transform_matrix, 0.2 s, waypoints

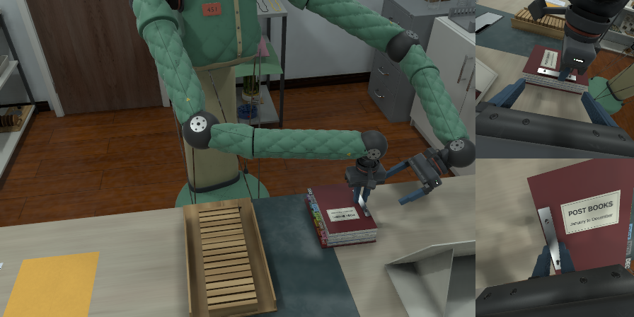R 810 199 73, 0 -1 -100, -26 -97 1, 17. L 857 283 127, -23 -81 -54, -96 27 0, 110. Base. Camera 1575 -504 1012, -74 28 -62, 38 92 -3
right matrix: 0.965 -0.261 -0.002 0.810 -0.261 -0.965 -0.009 0.199 0.001 0.010 -1.000 0.073; gripper: 0.017
left matrix: -0.141 -0.964 -0.227 0.857 -0.521 0.267 -0.811 0.283 0.842 0.004 -0.540 0.127; gripper: 0.110
base: 0.000 0.000 0.000

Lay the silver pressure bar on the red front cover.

right matrix: 0.965 -0.261 0.000 0.810 -0.261 -0.965 0.002 0.199 -0.001 -0.002 -1.000 0.073; gripper: 0.023
left matrix: -0.142 -0.964 -0.227 0.857 -0.522 0.267 -0.810 0.283 0.841 0.004 -0.541 0.127
base: -0.001 0.000 0.001
